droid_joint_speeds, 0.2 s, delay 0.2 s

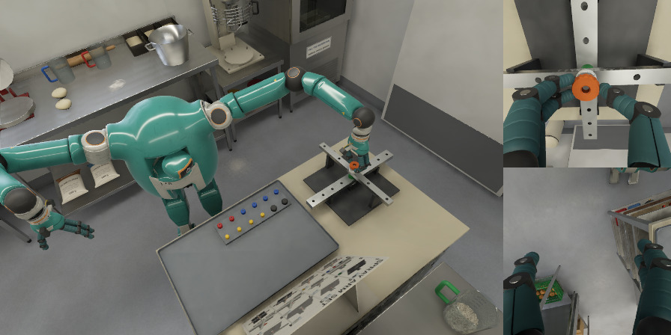R joints 91 105 -63 121 113 -96 -51, 337 -375 221, 0 -1 -100, 0 100 -1, 126, tips 0 -75 146, 12 74 147, -12 74 147. L joints 45 109 -49 71 -67 82 169, 339 683 142, 3 0 -100, -98 -17 -3, 30, tips 0 23 145, 12 -24 147, -12 -23 146. Torso joints 475. Base. Camera 999 162 1099, -64 11 -76, 29 95 -10

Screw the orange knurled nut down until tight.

[0.00, 0.00, 0.00, 0.00, 0.00, 0.00, 0.00, 0.00, 0.000, 0.000, 0.000, 0.000, 0.000, 0.000, 0.000, 0.000, 0.000, -0.03, -0.05, 0.07, -0.10, 0.01, 0.08, -2.07, 0.89, 0.000, 0.008, 0.005, 0.000, 0.002, 0.002, 0.000, -0.002, 0.006, 0.000, 0.000, 0.000, 0.00]
